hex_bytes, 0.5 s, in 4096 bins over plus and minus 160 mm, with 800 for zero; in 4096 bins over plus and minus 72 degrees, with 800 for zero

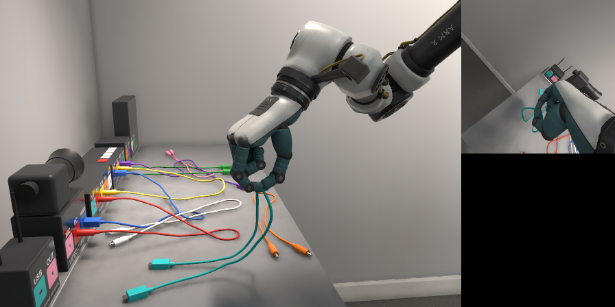R 41 194 497, 2 100 -5, -92 -1 -40, 0, tips 17 40 107, 19 52 109, 6 45 62, -10 43 55, -23 42 50. Base. Camera 1132, 0 26 96, 100 0 0

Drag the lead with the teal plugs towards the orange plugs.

8B95BABBD7F87D881BFEA7D97888757D98568828017F48098037FD80980480B802800800800
